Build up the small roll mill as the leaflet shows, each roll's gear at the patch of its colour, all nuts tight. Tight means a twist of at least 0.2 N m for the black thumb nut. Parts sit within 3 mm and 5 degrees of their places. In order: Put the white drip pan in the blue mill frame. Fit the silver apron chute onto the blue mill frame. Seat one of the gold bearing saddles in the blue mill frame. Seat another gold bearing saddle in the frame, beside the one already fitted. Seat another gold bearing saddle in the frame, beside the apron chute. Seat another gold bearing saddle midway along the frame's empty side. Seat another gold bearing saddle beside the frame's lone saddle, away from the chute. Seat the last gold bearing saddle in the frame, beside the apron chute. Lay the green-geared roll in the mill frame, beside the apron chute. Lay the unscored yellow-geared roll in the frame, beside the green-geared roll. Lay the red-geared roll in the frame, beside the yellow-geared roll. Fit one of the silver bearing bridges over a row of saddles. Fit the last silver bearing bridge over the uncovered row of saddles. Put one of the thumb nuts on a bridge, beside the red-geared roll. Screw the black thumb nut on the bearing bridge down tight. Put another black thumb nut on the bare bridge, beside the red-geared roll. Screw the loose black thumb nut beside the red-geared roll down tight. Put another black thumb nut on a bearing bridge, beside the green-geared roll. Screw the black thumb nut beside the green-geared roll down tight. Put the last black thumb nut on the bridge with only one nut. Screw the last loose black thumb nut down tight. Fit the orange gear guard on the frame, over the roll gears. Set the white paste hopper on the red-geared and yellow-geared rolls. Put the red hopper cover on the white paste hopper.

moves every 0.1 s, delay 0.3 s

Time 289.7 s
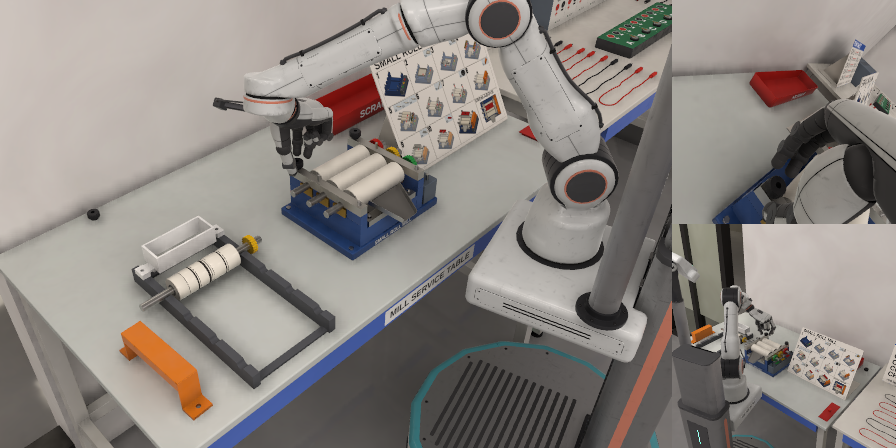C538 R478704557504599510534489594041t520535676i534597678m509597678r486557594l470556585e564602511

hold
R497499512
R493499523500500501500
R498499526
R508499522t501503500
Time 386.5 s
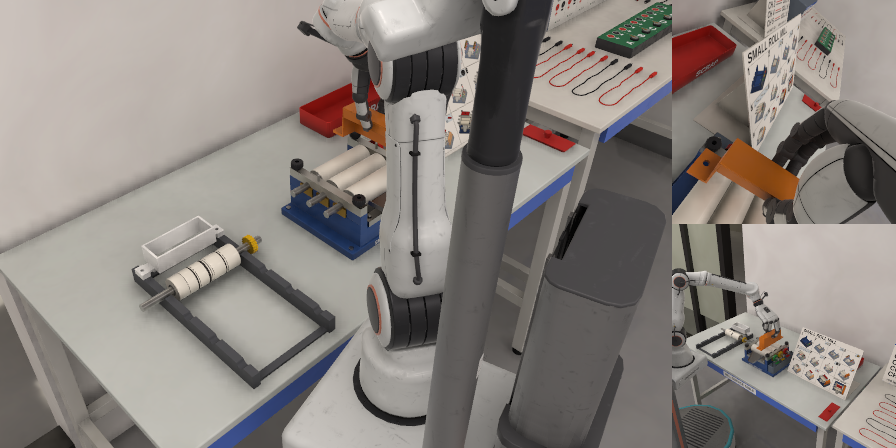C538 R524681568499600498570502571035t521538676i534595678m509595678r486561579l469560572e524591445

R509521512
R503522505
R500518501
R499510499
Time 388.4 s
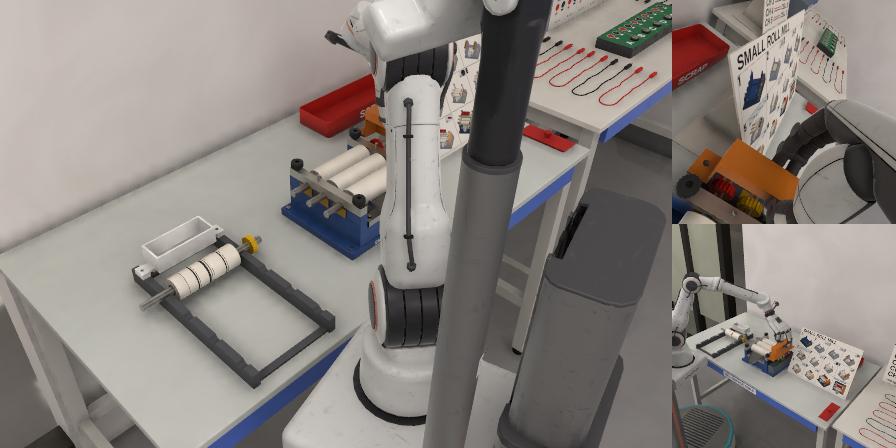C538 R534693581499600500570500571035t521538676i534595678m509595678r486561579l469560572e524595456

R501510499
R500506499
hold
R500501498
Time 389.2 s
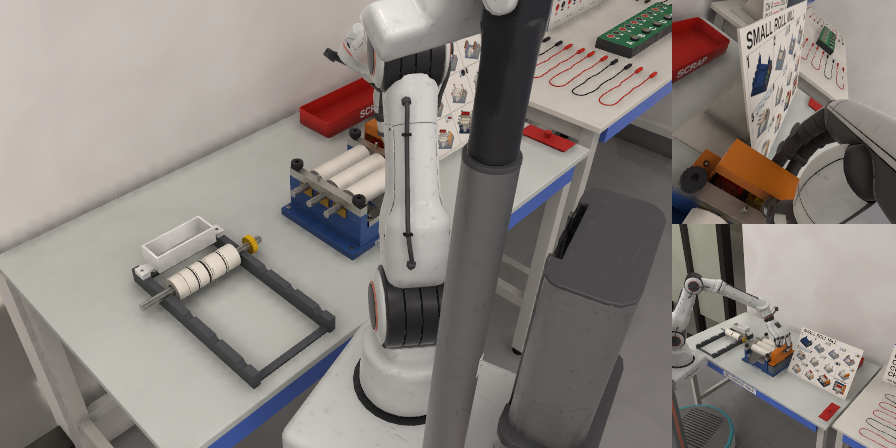C538 R534702580500600502571498570035t521538676i534594678m509595678r486561579l469560572e524596458

R500505499t500499500i500501500m500501500
Rt500499500i500501500m500501500
Rt500499500i500502500m500502500
R500498498t500498500i500502500m500502500
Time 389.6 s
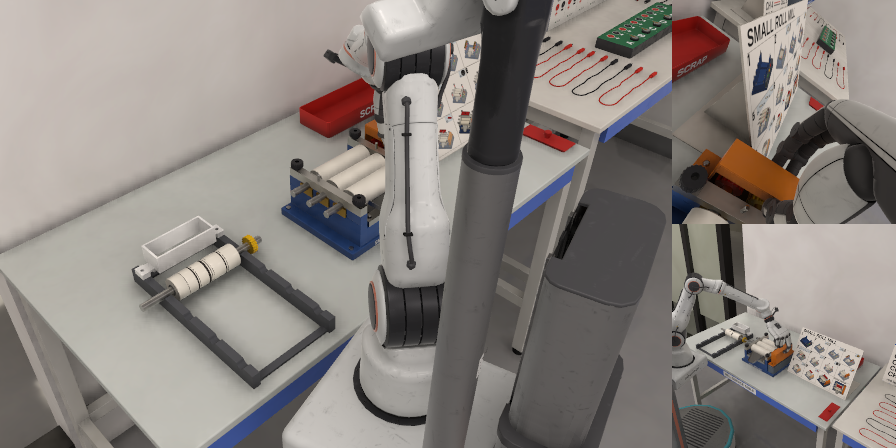C538 R534703580500600502571498570037t521537676i534595678m509596678r486561579l469560572e524596459

Rt500495500i500506500m500505500r500499502l500499502
Rt500494500m500506500r500496504
Rm500504500r500497509l501497507
Rt501498500r500499506l501498504
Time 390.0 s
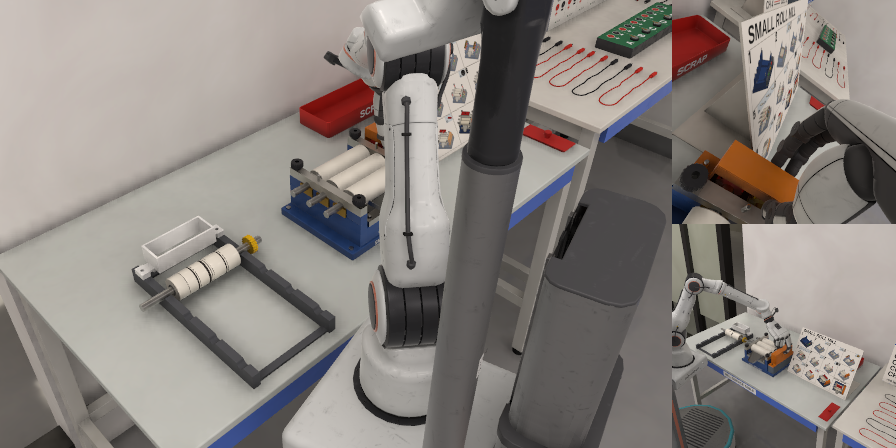C538 R534703580500600502571498570043t521534677i534599678m509599678r486560580l469559572e524596458

R500498499r500500504l501498508
R500493499r500500503
R500487499l501499506
R500481499r500500503
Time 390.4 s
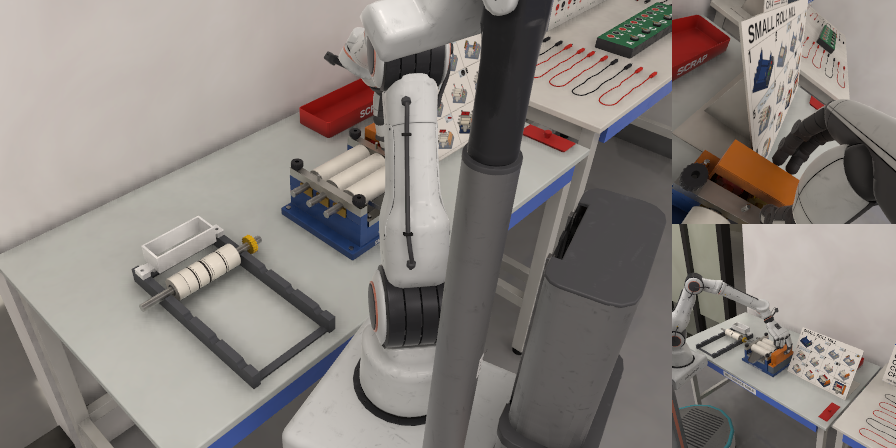C538 R534703580500600502571498570051t521530677i534602678m509603678r486558587l469556579e524596458

R500479499r500500503
R500480500r500500503
R500486499r500500503
R499494499
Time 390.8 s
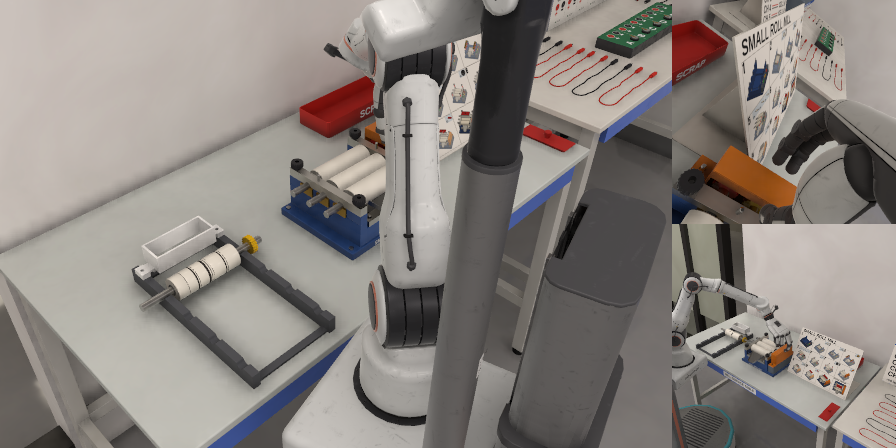C538 R534696580500600503571498570052t521530677i534602678m509603678r486557591l470555584e524595456

R499498499r500500501
hold
hold
B498498500
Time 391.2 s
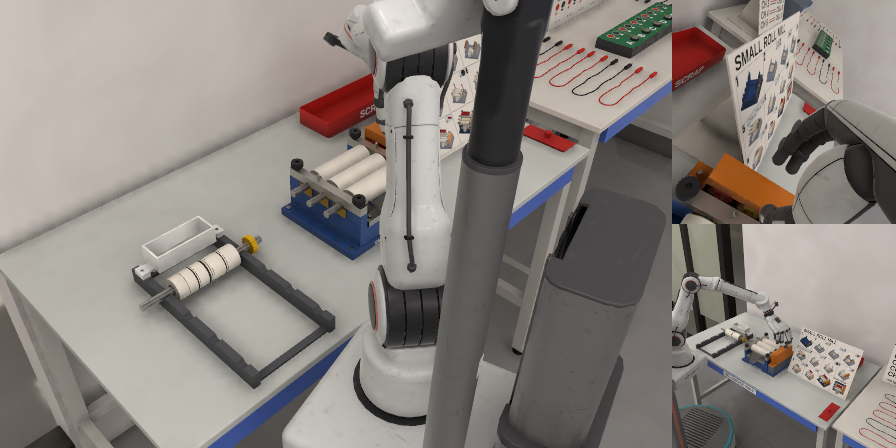C538 R533693580500600502571498570052t521530677i534602678m509603678r486557594l470555585e524595455

B492490500
B483480500
B475470501
B468462501
R502499500 B463456501
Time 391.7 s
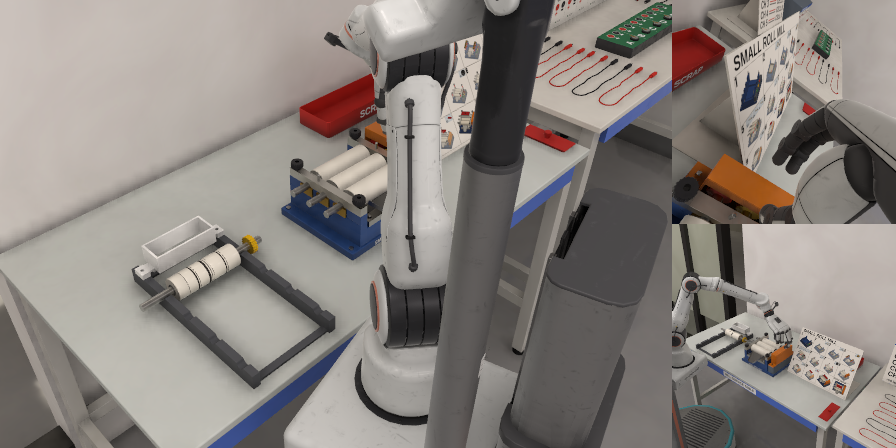C538 R536693581501600503571498570052t521530677i534602678m509603678r486557594l470555585e529594457

B461453501
B461453501
B462455501
B466460501
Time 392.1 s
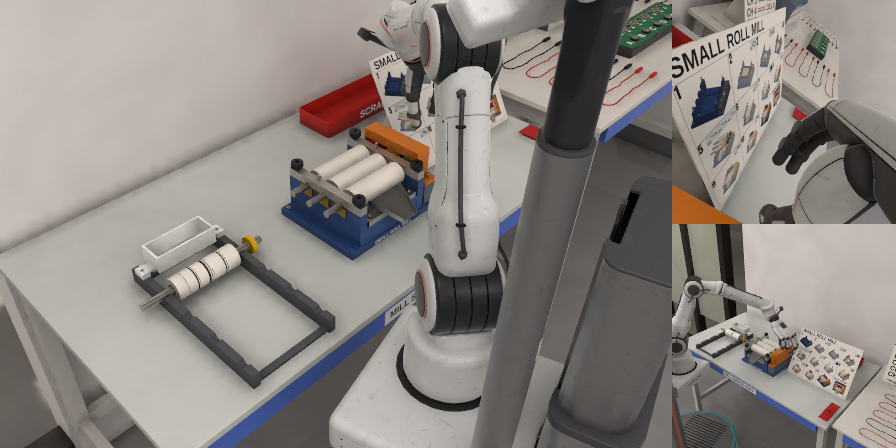C538 R558693589501600502571498570052t521530677i534602678m509603678r486557594l470555585e552594464

B471466501
B479474501
B488485500
hold
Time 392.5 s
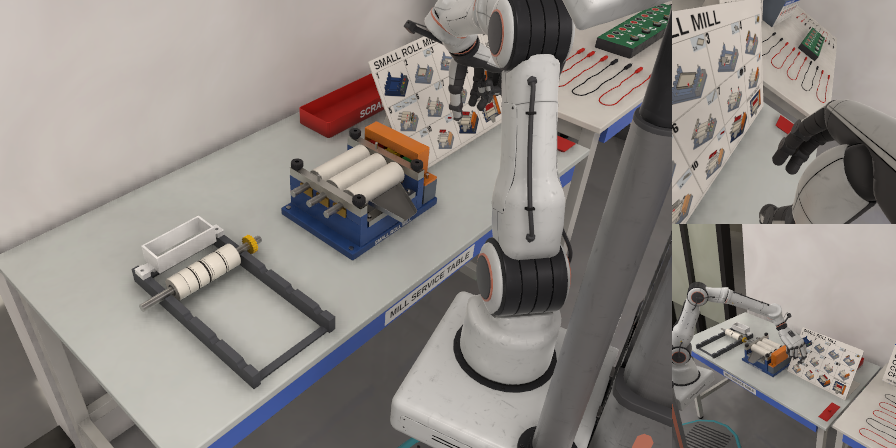C538 R580693597500600502571498570052t521530677i534602678m509603678r486557594l470555585e574594472

hold
hold
hold
hold
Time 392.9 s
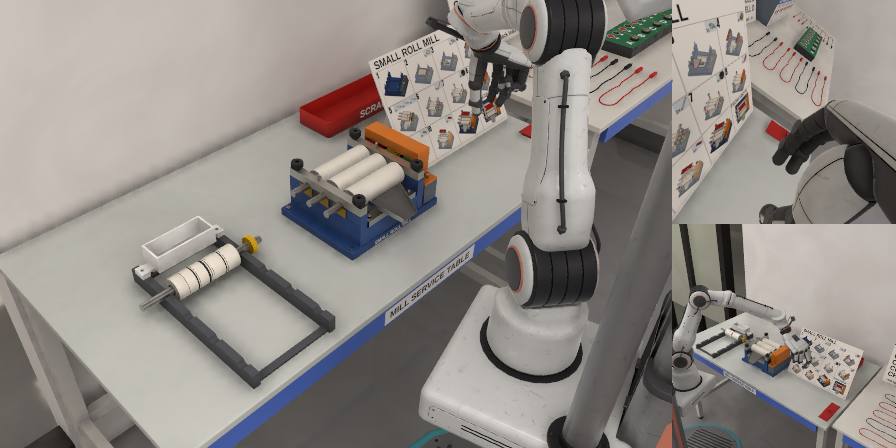C538 R587693600500600502571498570052t521530677i534602678m509603678r486557594l470555585e578594474

hold
hold
R491499494500498500500t500496500i500504500m500504500
R481499489500495500500t500491500i500510500m500510500
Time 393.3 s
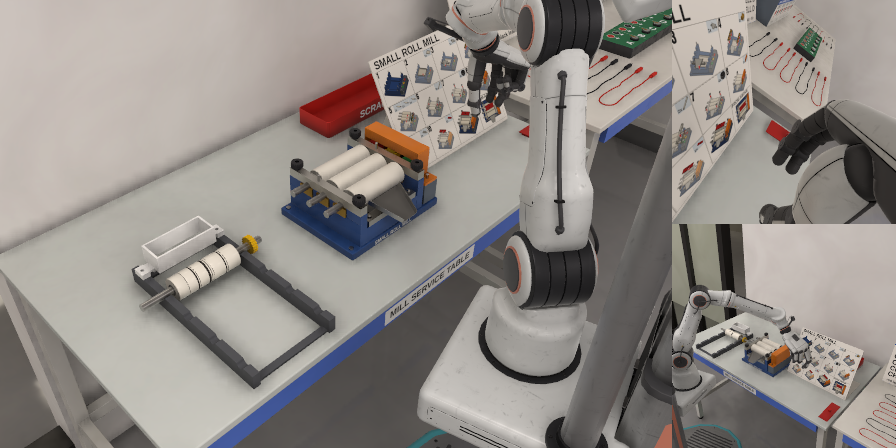C538 R587693600500600502571498570052t521530677i534602678m509603678r486557594l470555585e578594474

R469499483500492500500t500491500
R461499479500490500500
R456499476500488500500
R454499474499487500500
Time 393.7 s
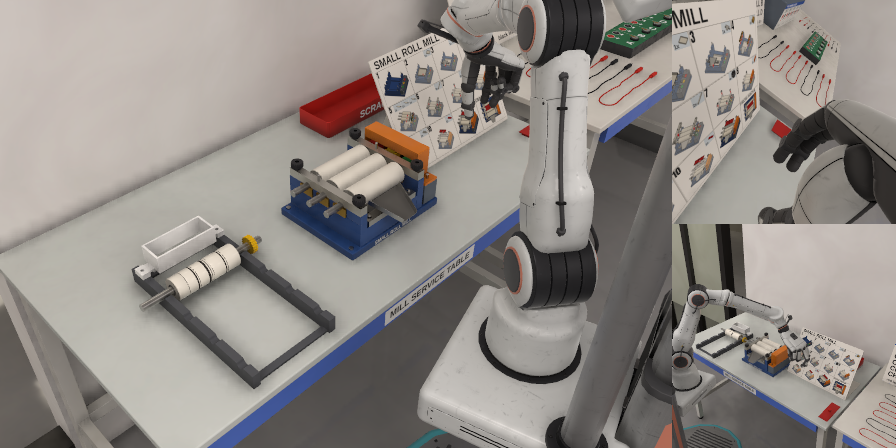C538 R579693596500600502566498575067t521523677i534611678m509611678r486557594l470555585e577593470

R453499474499487501500
R453499474499488501500
R452500474499487501500
R452500474499487501500
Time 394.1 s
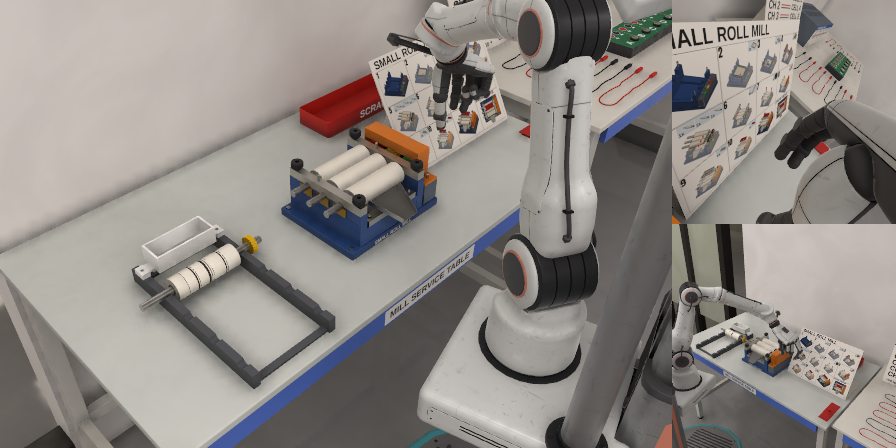C538 R559693585501600503551497586071t521521677i534612678m509613678r486557594l470555585e575590461

R452500474499487501500
R452500475499487501500
R452500474499487501500
R453500475499487501500
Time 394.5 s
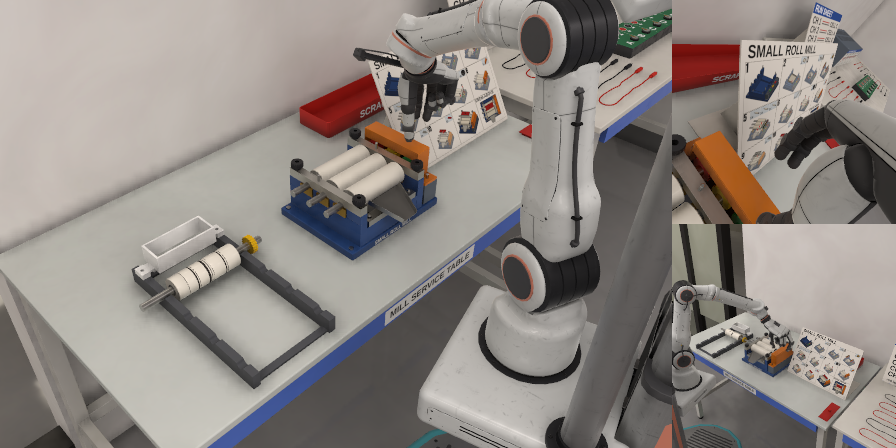C538 R538693574501600503534497594071t521521677i534612678m509613678r486557594l470555585e575589454

R453500475498487501500
R454501475498487501500
R452501475499487502500
R453502475499487502500
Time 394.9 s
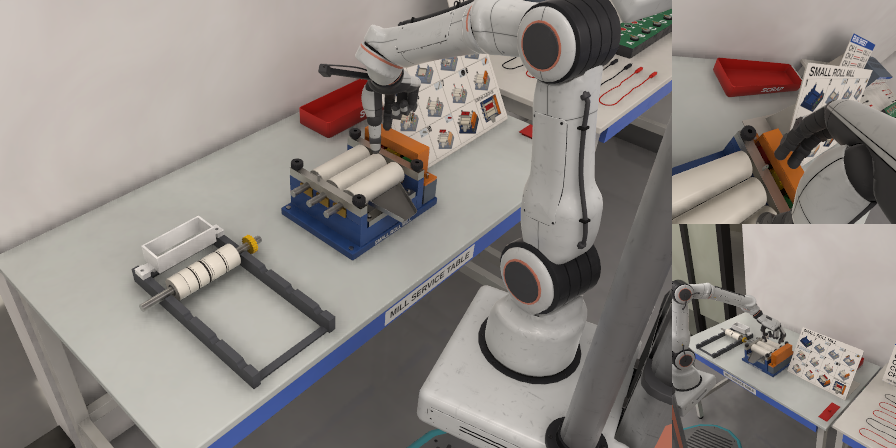C538 R518693563501600502515498599071t521521677i534612678m509613678r486557594l470555585e573589451

R452502474499487501500
R453501475499487501500
R453501475499487501500
R453501475499487501500
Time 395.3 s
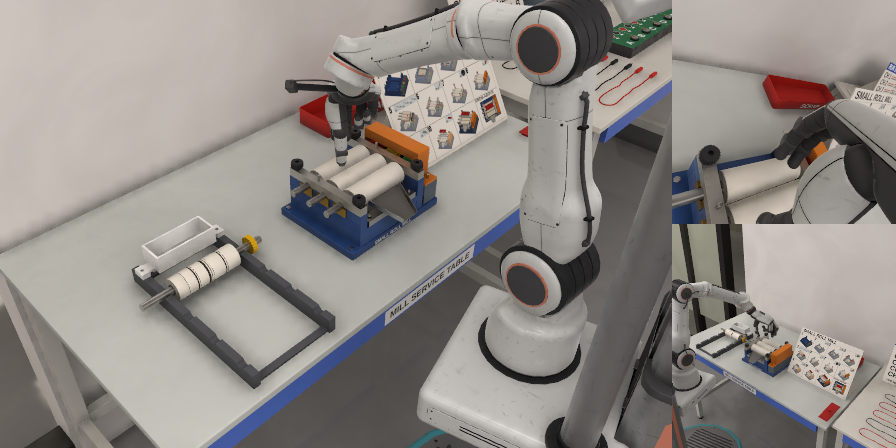C538 R497694552500600502495499600071t521521677i534612678m509613678r486557594l470555585e570589451

R453502475499487501500
R453504476499487501500
R454507476499488501500
R453510475499488501500
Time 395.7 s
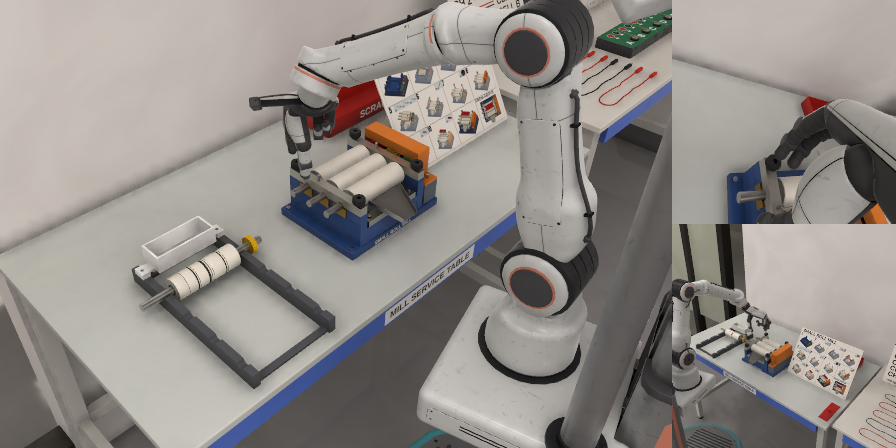C538 R476695541501600501476499597071t521521677i534612678m509613678r486557594l470555585e565590453

R455511476499487501500
R454512476500487502500
R455512477500488502500
R454512476499488501500
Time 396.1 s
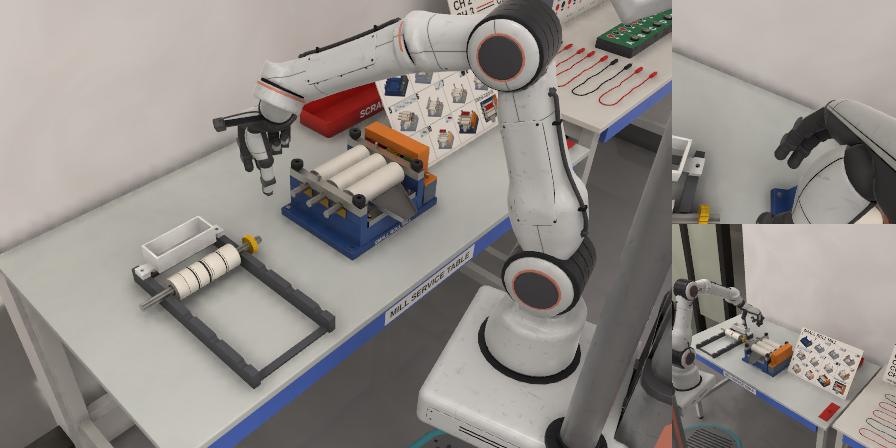C538 R455699530501600500458500591071t521521677i534612678m509613678r486557594l470555585e555593455

R455511476499488501500
R456511477500487501500
R459511478500488502500
R465510482499491502500
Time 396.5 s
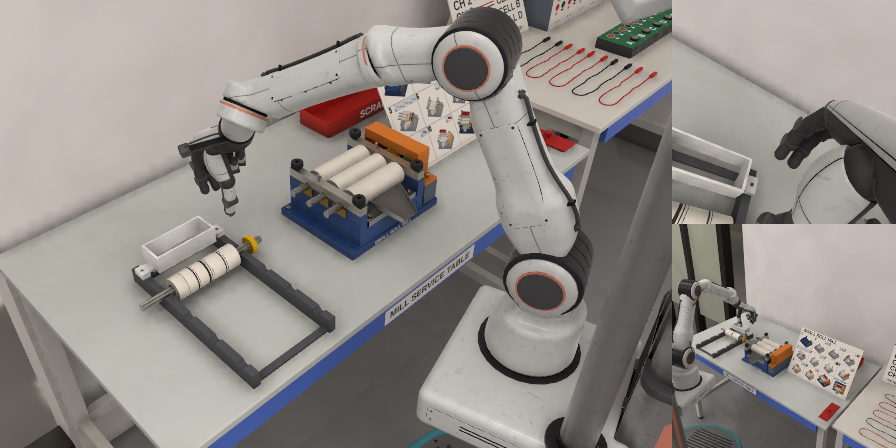C538 R435704520502600500443501582071t521521677i534612678m509613678r486557594l470555585e544598457

R473508486499493502500
R483506492500495501500
R492503496
hold
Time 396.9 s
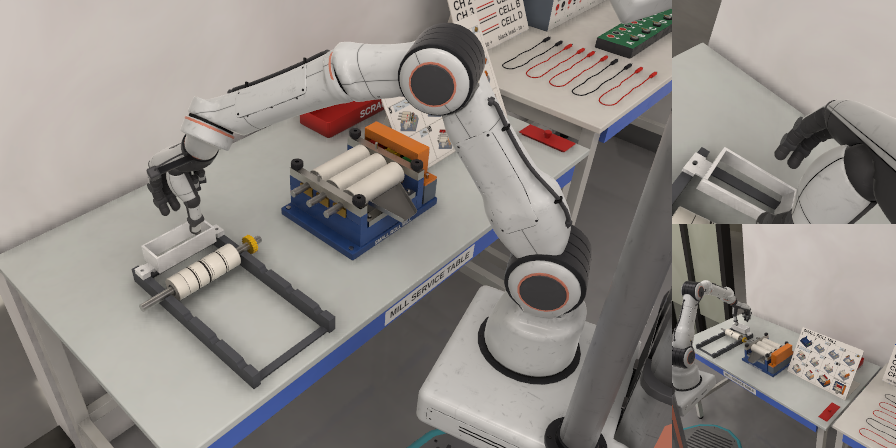C538 R419709511501600500431501572071t521521677i534612678m509613678r486557594l470555585e535603458

R501499501
hold
R501499501500500501500
hold
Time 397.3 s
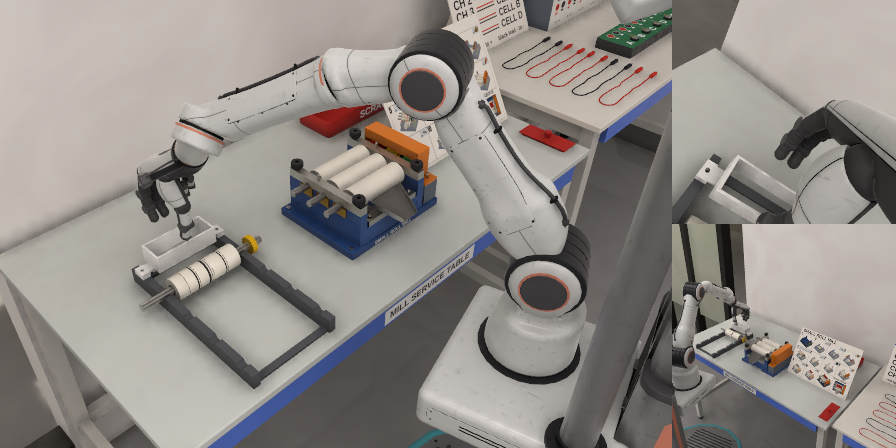C538 R417710510501600500429501571071t521521677i534612678m509613678r486557594l470555585e533604458

R503501500
R507505500500499501500
R508511500
R505519499500500501500
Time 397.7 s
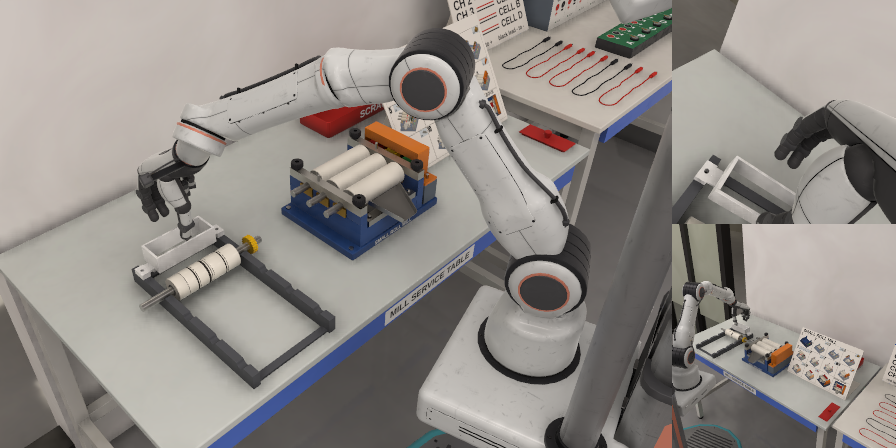C538 R417711510500600500429500571071t521521677i534612678m509613678r486557594l470555585e533604458

R502522499t500506500i499495500m500495500
R501519500
R501511500t500505500i500495500m500495500
Rt500507499m500498499r500500499l500500499
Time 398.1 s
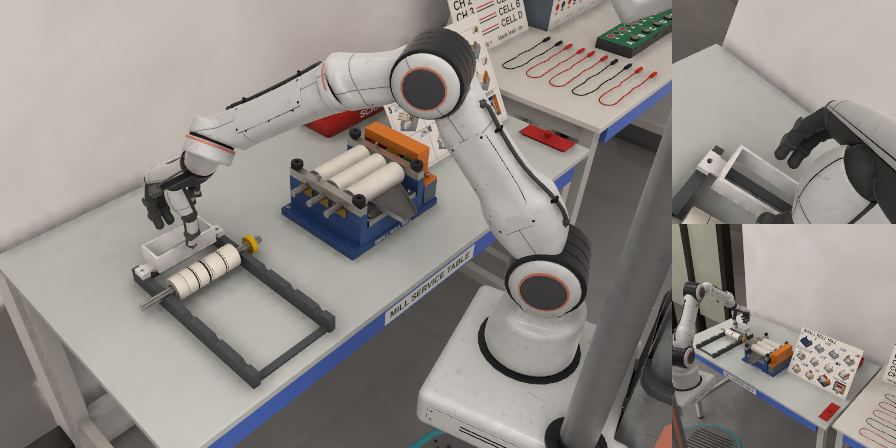C538 R419718510499600500429499570069t521521677i534612678m509612678r486557594l470555585e532605459

R501500500t500501500m500499500r499500500l501500500
Rt500499500r499500500l501500500
Rr500500501l500500501
hold
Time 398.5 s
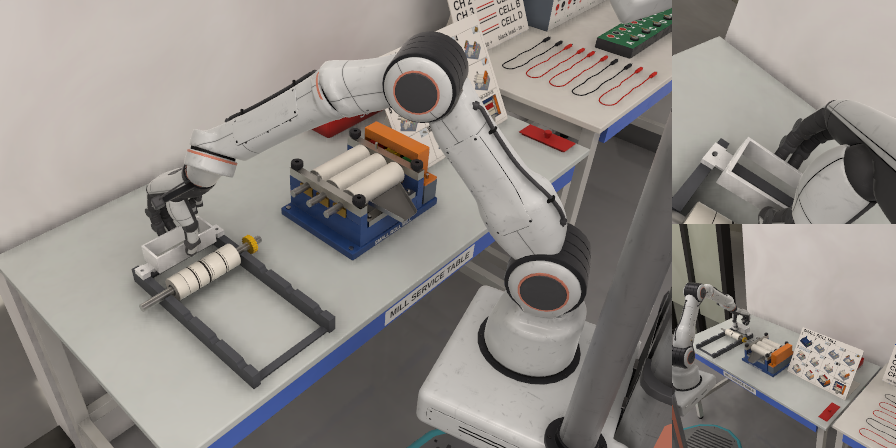C538 R419721510499600500429499570058t521528676i534607678m509607678r485557594l470555584e531606459

hold
R502499501
hold
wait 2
Rt500505500i500495500m500495500
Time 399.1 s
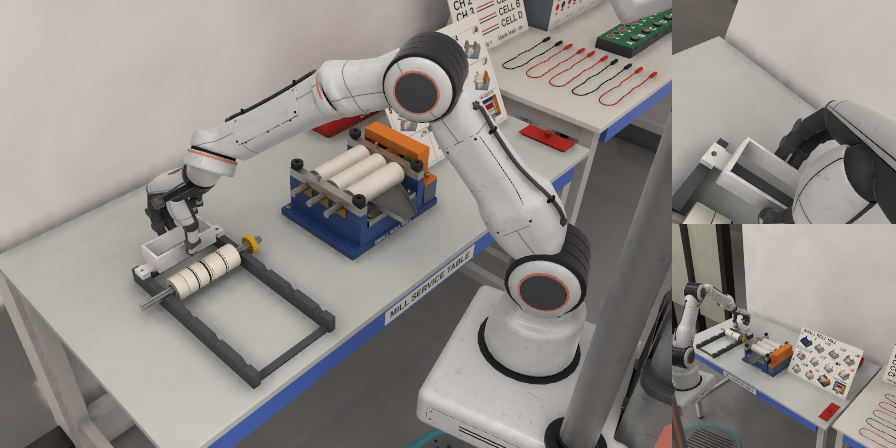C538 R419721511499600500429499570059t521526676i534607678m509607678r486557594l469555585e531606459

hold
Ri500495500m500495500
Rt500504499m500498499r500500499l501500499
Rt501515497i499493498m500493498r500501496l501501497
Rt502526494i498488497m499488496r500500496l501501496
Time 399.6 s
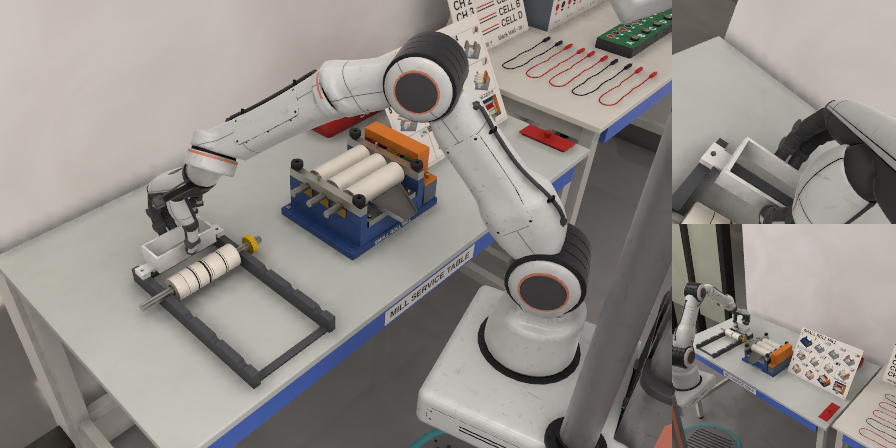C538 R419721511499600500429499570053t521529677i534603678m509603678r486557594l470555585e531606459

R502493501t502530493i498486497m499487496r500500496l501501496
R503483502i498485497m499486496r500500496l501501496
R509472505r500500496
R519467511r500501496l500501497
R530467518t503529493r500501496l500501497
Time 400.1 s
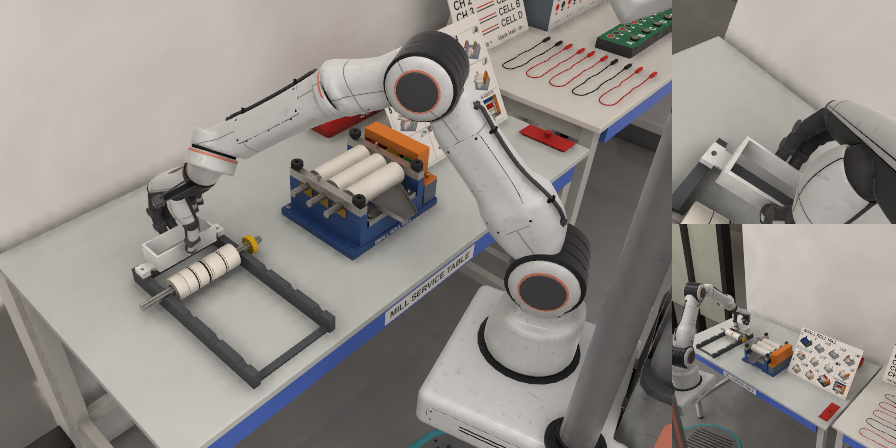C538 R420719511499600500429499570050t521531676i533602678m509602678r486557589l470557580e533605459

R539469523500500500500
R543472525r500501496l500501497
R544473525
R544473526t502529493r499501497l500501497
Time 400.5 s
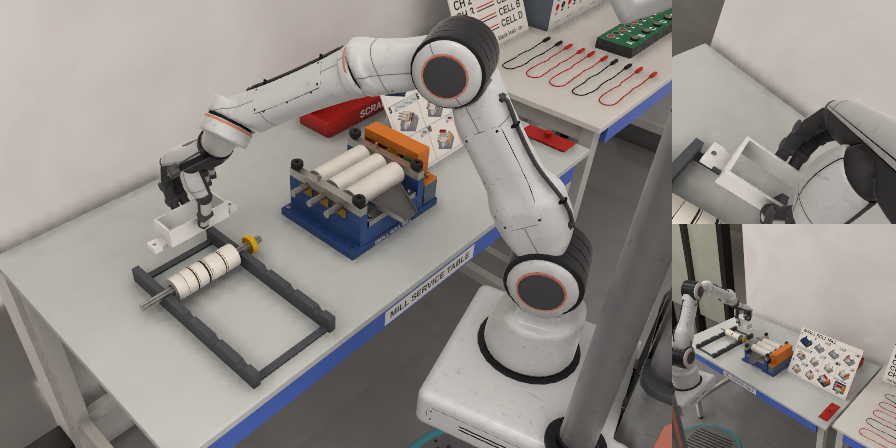C538 R431705518499600501429498570050t521531676i533602678m509602677r486558584l470558576e545598458

R545473526
R544477525r499502498
R547481527
R548487528
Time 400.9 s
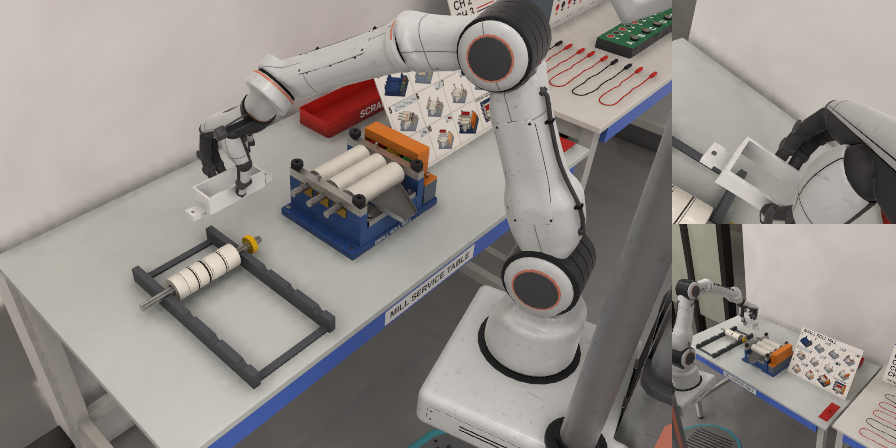C538 R450694529498600501429498570050t521531676i533602678m509602677r486559581l469559573e558592455

R550493529
R550496528
R548497528
R549497528
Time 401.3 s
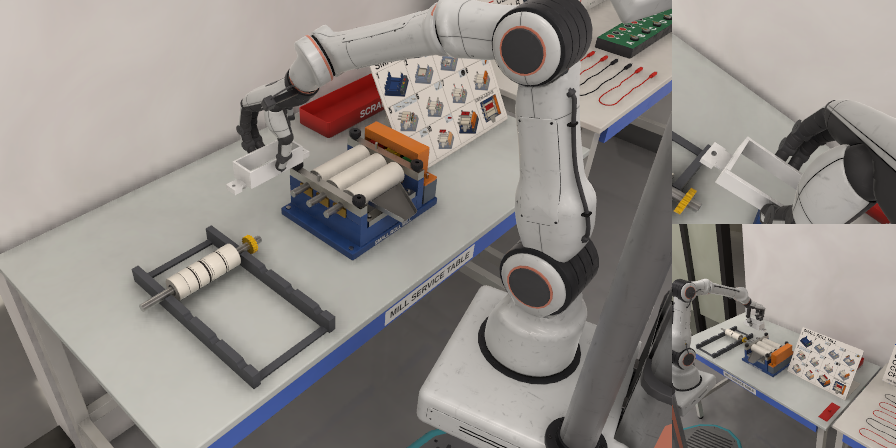C538 R470689541498600501429498570050t521531676i533602678m509602677r486560580l469559573e568589453

R549497528
R546499526500500499500
R542500524
R533504519
